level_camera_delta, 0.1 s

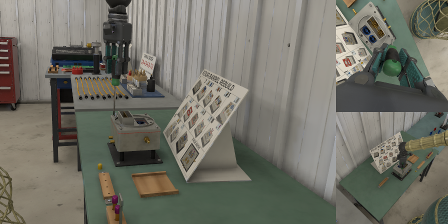R -163 142 1071, -1 100 0, -85 0 53, 31. Base. Camera 413, 1 26 97, 100 -6 0

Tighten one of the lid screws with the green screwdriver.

R499498502499482500469 B500500500
